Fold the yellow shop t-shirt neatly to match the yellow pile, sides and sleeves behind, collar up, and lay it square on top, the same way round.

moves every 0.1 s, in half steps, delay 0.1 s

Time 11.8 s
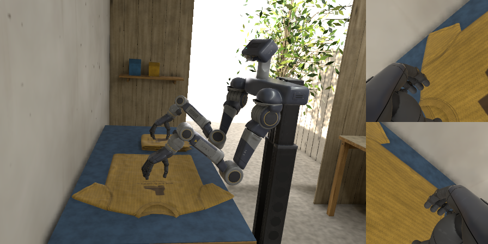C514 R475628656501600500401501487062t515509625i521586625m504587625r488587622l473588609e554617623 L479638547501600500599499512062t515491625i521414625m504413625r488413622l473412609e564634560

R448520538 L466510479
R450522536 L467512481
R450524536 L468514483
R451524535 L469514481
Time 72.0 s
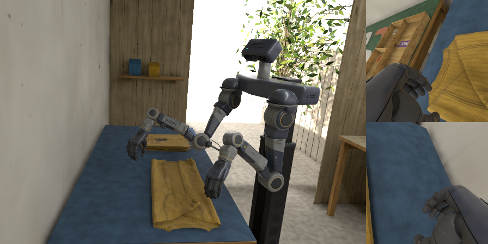C514 R451643612500600501442501418039t515520624i521574625m504574625r488574622l472576609e533624632 L540643527501600500557499582038t515480624i521427625m504426625r488426621l473424609e613642565

L473498524500510500500 B500500523
L471498525500510500500 B500500523
L471500525501510502500 B500500524
L471500525501510502500 B500500524
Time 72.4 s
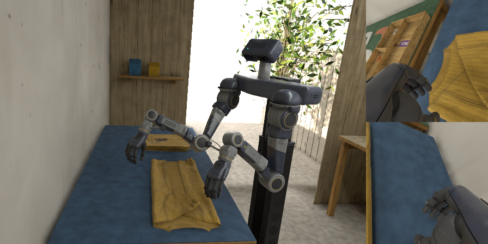C514 R452643601500600501448501414039t515520624i521574625m504574625r488574622l472576609e532624626 L540643527501600500557499582038t515480624i521427625m504426625r488426621l473424609e613642563

L472498523498510501500 B500500524
L470498524498510501500 B500500524
L471498525500510500500 B500500524
L471498525500508500500 B500500524
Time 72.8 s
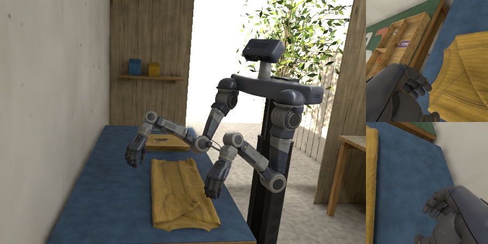C514 R454643589500600501455501411039t515520624i521574625m504574625r488574622l472576609e532624620 L540643526500600500557500582038t515480624i521427625m504426625r488426621l473424609e614642562

L471500525500508500500 B500500525
L471500525500510500500 B500500525
L471498525501510502500 B500500524
L471498525501510502500 B500500524
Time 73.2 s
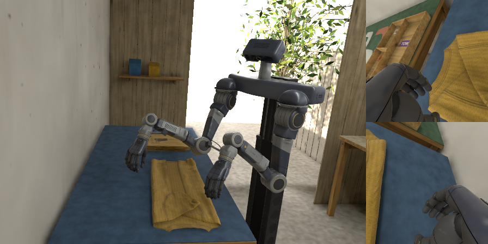C514 R457643577500600501462501408039t515520624i521574625m504574625r488574622l472576609e532624614 L540643526500600500557500582038t515480624i521427625m504426625r488426621l473424609e615641561

L471498525500510500500 B500500524
L473500524500510500500 B500500524
L472500523500510500500 B500500523
L472498523500510500500 B500500523
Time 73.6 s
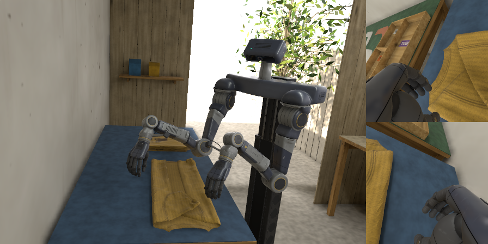C514 R461643566500600501469501405039t515520624i521574625m504574625r488574622l472576609e533624609 L541643526500600500557500582038t515480624i521427625m504426625r488426621l473424609e615641560

L473498524501508502500 B500500523
L474498523501508502500 B500500522
L473500522500508500500 B500500522
L473500522498508501500 B500500521
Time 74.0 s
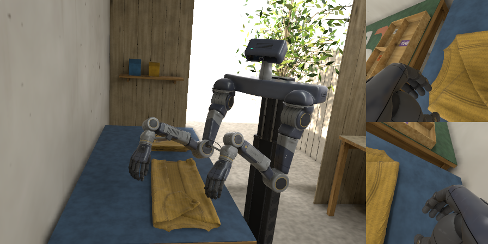C514 R465643555500600501476501403039t515520624i521574625m504574625r488574622l472576609e534624603 L541643526500600501557499582038t515480624i521427625m504426625r488426621l473424609e616640560

L475500520500508500500 B500500521
L476498522500508500500 B500500520
L478498521500508500500 B500500520
L478498518500508500500 B500500519
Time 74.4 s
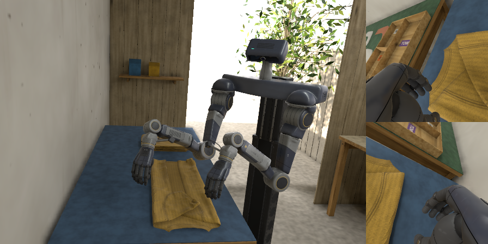C514 R470643546500600501482501402039t515520624i521574625m504574625r488574622l472576609e535624598 L541643526500600500557500582038t515480624i521427625m504426625r488426621l473424609e617639559

L478500518500508500500 B500500518
L478500518501508502500 B500500517
L480498517501506502500 B500500517
L480498517500506500500 B500500516
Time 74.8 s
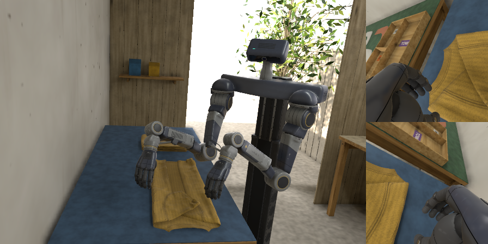C514 R474643538500600501488501401039t515520624i521574625m504574625r488574622l472576609e536624594 L541643526500600501557499582038t515480624i521427625m504426625r488426621l473424609e618638559

L482498516498506501500 B500500515
L484498515498506501500 B500500515
L485500514500506500500 B500500514
L485500514500506500500 B500500513
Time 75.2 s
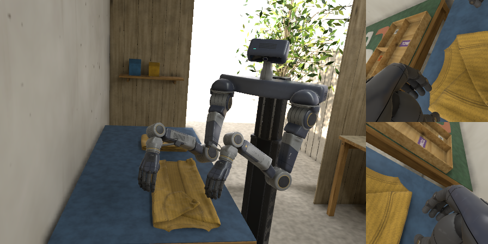C514 R478643532500600501492501400039t515520624i521574625m504574625r488574622l472576609e538624590 L541643526500600500557500582038t515480624i521427625m504426625r488426621l473424609e619637559

L487498513500504500500 B500500511
L489498512500504500500 B500500511
L489498509500504500500 B500500510
L491498508 B500500509
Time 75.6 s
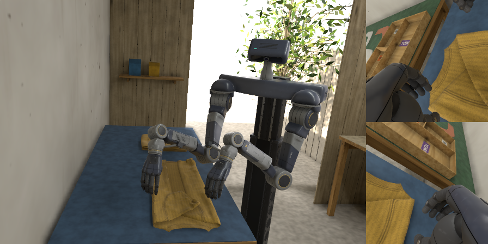C514 R481643527500600501496501400039t515520624i521574625m504574625r488574622l472576609e539624588 L541643526501600500557500582038t515480624i521427625m504426625r488426621l473424609e619637559

L492500510501502502500 B500500507
L494500509501504502500 B500500507
L495500508 B500500506
L496498505500502500500 B500500505
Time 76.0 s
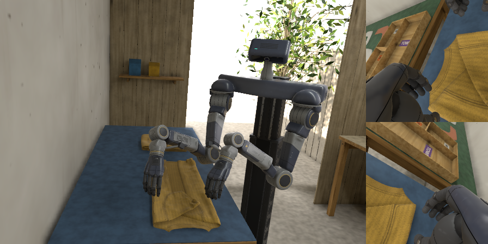C514 R484643524500600501498501400039t515520624i521574625m504574625r488574622l472576609e540624586 L541643526500600501557500582038t515480624i521427625m504426625r488426621l473424609e620636559

L498498504 B500500503
L498500504 B500500502
B500500502
L501498502
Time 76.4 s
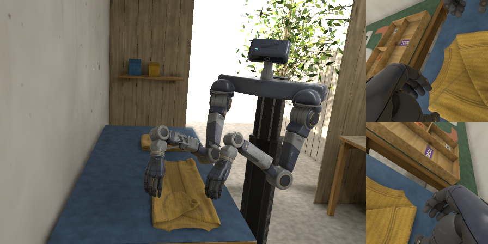C514 R484643523500600501499501400039t515520624i521574625m504574625r488574622l472576609e540624585 L541643526500600501557499582038t515480624i521427625m504426625r488426621l473424609e620636559

hold
hold
Rt500499500i500501500m500501500r500502500l500502500 Lt500501500i500499500m500499500r500499500l500499500
R502500499500498500500i500502500m500502500 L502500499500496500500t500502500i500498500m500498500r500498500l500498500
R504500495500494500500 L502500496500492500500
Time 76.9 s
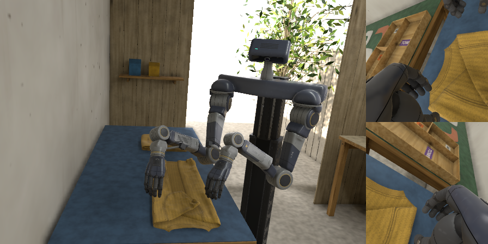C514 R485643523500600501500501400040t515519624i521574625m504574625r488575622l472577609e540624585 L541643526500600501556499583039t515480624i521426625m504426625r488426621l473424609e620636559

R505500492500492500500t500499500 L502502496500488500500
R505504490498490501500 L503504493498484501500
R506510487498488501500 L504510491498482501500
R506512487500486500500 L503514489500480500500
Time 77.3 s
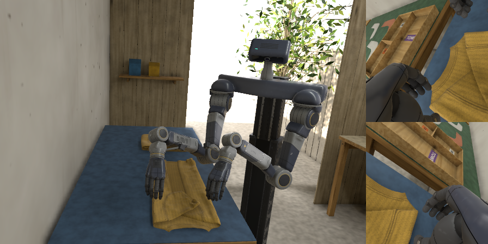C514 R485644521500600500507500400042t515519624i521576625m504576625r488576622l472577609e539623584 L541644524500600500547500588042t515482624i521425625m504424625r488424621l473422609e619636559

R506516487500486500500 L503516489500478500500
R508518486500488500500 L503518489500480500500
R508520486500488500500 L503522489500480500500
R506522487498486501500 L503524489500480500500
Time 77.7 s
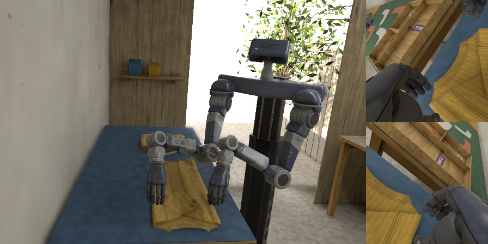C514 R486648517500600501517501401042t515519624i521576625m504576625r488576622l472577609e538622584 L541648522500600500532500595042t515482624i521425625m504424625r488424621l473422609e618636559

R504524488498488501500 L502524492500482500500
R504526488500490500500 L502526492498484501500
R504530488499490498500 L503530489498484501500
R505532490500490500500 L503532489500486500500
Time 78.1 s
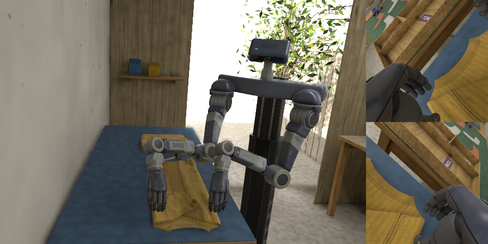C514 R487654514500600500526500403042t515519624i521576625m504576625r488576622l472577609e536621583 L541654519500600500519500598042t515482624i521425625m504424625r488424621l473422609e617635560

R505532492498492501500 L504532491500488500500
R505528492498494501500 L502530492500490500500
R504522495500494500500 L502524496500492500500
R503514498 L502516496
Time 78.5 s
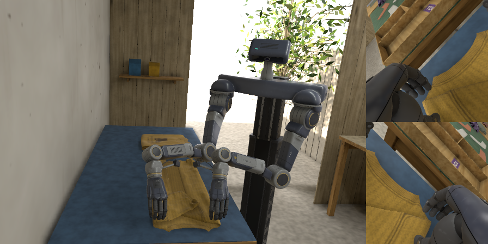C514 R488662512500600500532500405042t515519624i521576625m504576625r488576622l472577609e535621584 L541662517500600500510500600042t515482624i521425625m504424625r488424621l473422609e617636560

R502508499 L502508499500498500500
hold
hold
hold
hold
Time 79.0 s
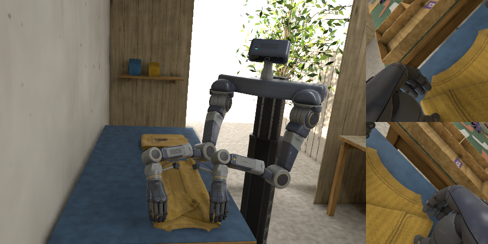C514 R488663512500600500533500405042t515519624i521576625m504576625r488576622l472577609e534620583 L541663517500600500508500600042t515482624i521425625m504424625r488424621l473422609e618636560

hold
R503496501
hold
R503498501
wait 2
R502504503 L501506502
R502514503 L502518503
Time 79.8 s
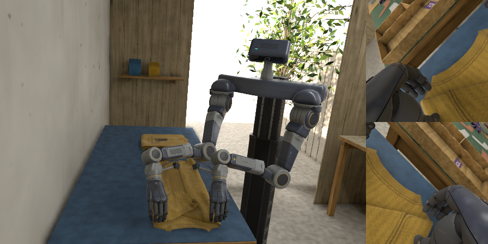C514 R488663511500600500533500405042t515519624i521576625m504576625r488576622l472577609e534620583 L541663517500600500508500600042t515482624i521425625m504424625r488424621l473422609e618636560

R500518504 L502526506
R502514506 L503524508
R502508506 L502514506
R502500503 L502508503
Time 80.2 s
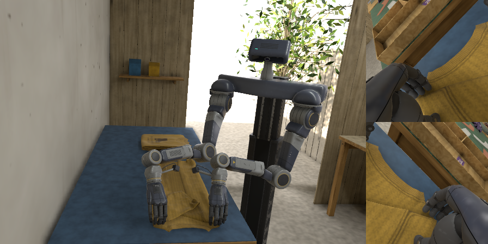C514 R488667512500600500533500406042t515519624i521576625m504576625r488576622l472577609e534621584 L541668518500600500508500600042t515481624i521425625m504424625r488424621l473422609e619636561

hold
R502502499500498500500 L503508501499500498500
hold
R501502502 L504506502t501502500
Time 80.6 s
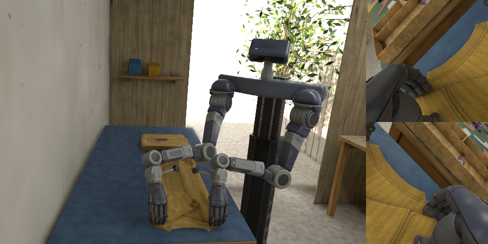C514 R488667512500600500533500406042t515519624i521576625m504576625r488576622l472577609e534621584 L541668518500600500508500600041t514481624i521425625m504425625r488424621l473422609e619636561

Lt502502501
R501500502
R501502502
hold
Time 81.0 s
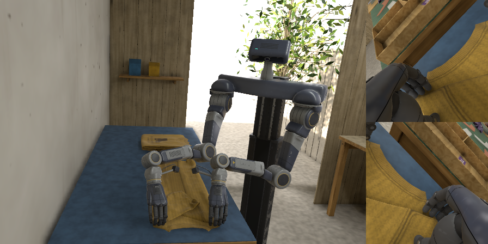C514 R488668512500600500534500406042t515518624i521576625m504576625r488576622l472577609e534621585 L541668518500600500508500600042t514481624i521425625m504425625r488424621l473422609e619636561

L502506503
hold
Lt502503500
Rt501499501
hold
R503502501
Lt502503501
R501504502
hold
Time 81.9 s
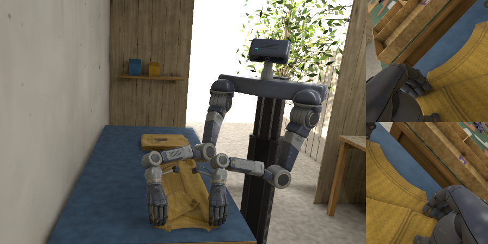C514 R488668512500600500534500406042t515518625i521576625m504576625r488576622l472577609e534621585 L541668518500600500508500600041t515481624i521425625m504425625r488424621l473422609e619636561

R501504502 Lt502504500
R501506502t500499500
hold
Lt502504501
hold
Rt500499499
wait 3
Rt500504501i500495500m500495500r500495500l501494500 Lt501496500i500505500m500505500r500505500l500505500
Lt500495500
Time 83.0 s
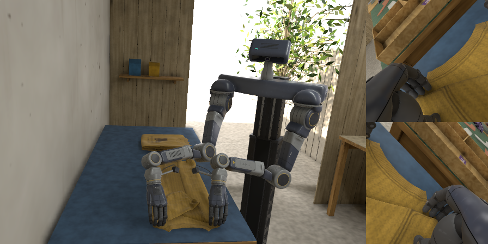C514 R488668512500600500533500406043t515518624i521575625m504576625r488575622l472577609e534621584 L541668518500600500508500600042t515481625i521425625m504425625r488424621l473422609e619636561

R501506502i500495500r500495500l500494500 Li500505500m500505500r500505500l500505500
Rt500505500i500494500m500495500r500495500l500495500 L503506501t500495500i500505500m500505500r500505500l500505500
R503506501t500505500i500494500r500495500l500495500 Lt501495500i500505500m500505500r500505500l500505500
Rt500506500i500494500m500495500r500494500l500495500 Lt501494500i500505500m500505500r500505500l500505500
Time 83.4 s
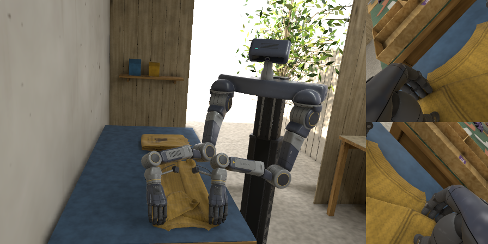C514 R487668513500600500533500406033t515520625i521568626m504569625r488568622l472569609e534621584 L541668518500600500509500600032t514479625i521432625m504432625r488431621l472430609e619636561

Rt500506500i500494500m500495500r500494500l500495500 Lt501494500i500505500m500505500r500505500l500505500
Rt500507499i500494499m500495500r500494500l500495500 Lt501493500i500505500m500505500r500505500l500505500
Rt500502499i500494499m500495500r500494500l500495500 Lt501498499i500505500m500505500r500505500l500505500
Ri500495500m500495500r500494500l500495500 Li500505500m500505500r500505500l500505500
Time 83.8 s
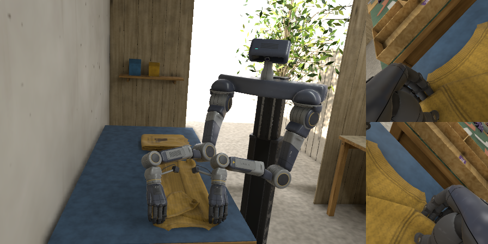C514 R488668513500600500533501406024t515523625i521561625m504563625r488561622l472563609e534621584 L541668518500600500509500600024t514476625i521438626m504438625r488437622l472436609e619636561

Rm500495500r500494500l500495500 Li500506500m500505500r500505500l500506500
R503504501i500496500m500495500r500494499l500495500 Li500506500m500505500r500505500l500506500
R503504501i500494500m500495500r500494499l500495500 Li500506500m500505500r500505500l500506500
Rm500495500r500494500l500495500 Li500507499m500506499r500506500l501506500
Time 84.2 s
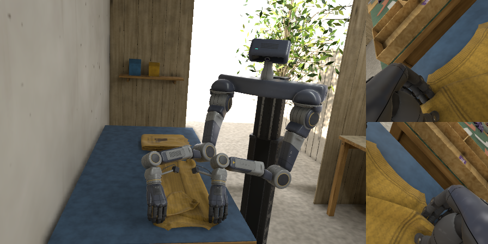C514 R488668512500600500533500406020t515522624i521556626m504557625r487554622l472556609e534621584 L541668518500600500508500600019t515478624i521444626m504444626r488443622l472443609e619636561

R503506501i500494499m500495500r500495500l501495500 L503508501i500507499m500506500r500506500l501506500
Ri500494499m500495500r500495500l501495500 Li500507499m500505500r500506499l501505500
Ri500495499m500494500 L503506501m500505500r500506499
Rt500510499i499498499m500498499 Lt501484497i499506497m501503498
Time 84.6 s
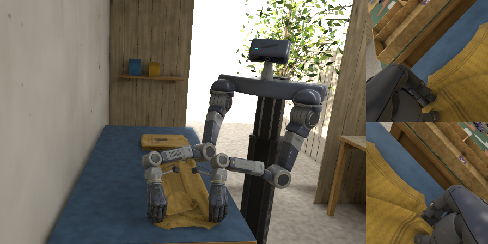C514 R488668512500600500533500406014t515521624i521549625m504551626r487549622l473550609e534621584 L541668518500600500509500600012t515478624i522451625m504450626r487450622l473450610e619636561

Rt502524495i499491496m501495497 Lt503470492i498512495m501506496
Rt503537488i498485493m501491495 Lt504461486i497516492m501509495
Rt504537485i498486492m501490495 Li498516492
Rm501492496 Lt503466485i497517491m501510495
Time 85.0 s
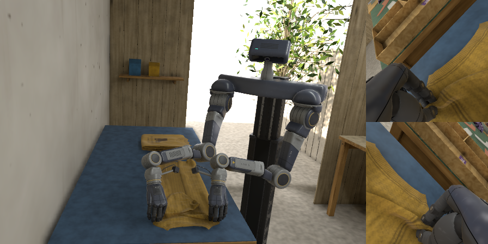C514 R488668512500600500534500406000t515530624i521543623m504545623r487548622l473549609e534621584 L541668518500600500509500600000t516469624i522454624m504453624r487453621l473451610e619636561

Rt504535485m501492497 L504508500
Rm502493497 Lt504466485
R503506501m501492496 Lt504465485m502509496
L504506500
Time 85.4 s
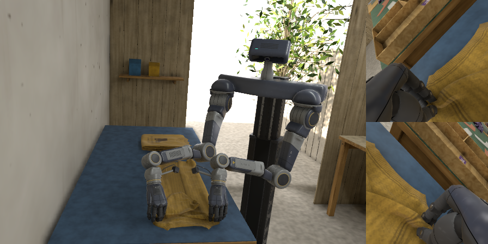C514 R488668512500600500534500406000t516532624i521545624m506545624r487548622l473549609e534621585 L541668518500600500509500600000t516468624i521453624m503454624r487453621l473451610e619636561

hold
Rt504534485
hold
hold
L503508501
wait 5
R503496501 L504498502
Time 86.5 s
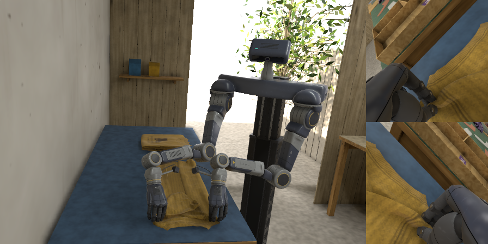C514 R488668512500600500534500406000t516533624i521546624m504545624r487548622l473549609e534621585 L541668518500600499509501600000t516467624i521453625m508453626r487453621l473451610e619636561

R501486502 L504488502
R501474502499502498500i497482491 L502474503t503466484
R502458503 L502460503
R502448506498502501500t503533484 L502448506
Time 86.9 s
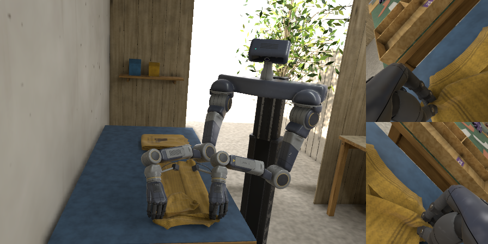C514 R488664513501600500533500406000t516534624i521547624m504544624r487548622l473549609e534621584 L541664518500600500508500600000t516467624i521453625m508453626r488453621l473451610e618636561

R500442507 L501444509
R501440509497500499500 L501442509
R501440509 L501440509497500499500
R500440512494500499500 L500442512494500499500
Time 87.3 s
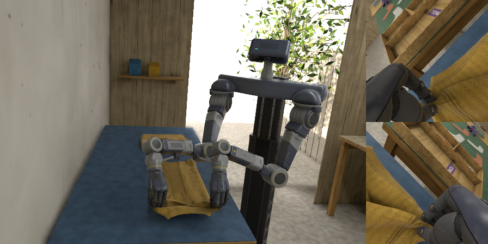C514 R487652514500600498532498405000t516534624i521547624m504544624r487547622l473549609e534620583 L541652520500600499508501600000t516467624i521453625m508453626r488453621l473451610e614634560

R500440514493500500500 L501442513494500499500
R500442514494500499500 L502440515493500500500
R500442514494500499500 L500440514493500500500
R500440514494500499500 L500442514494500499500
